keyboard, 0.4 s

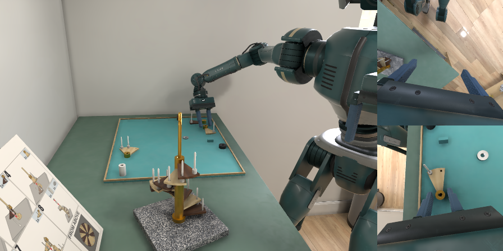R 87 476 1219, 17 87 -47, -94 0 -33, 35. L 352 212 452, 0 100 0, 63 0 -78, 110. Base. Camera 504, 1 37 93, 100 -2 0

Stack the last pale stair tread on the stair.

R> x35
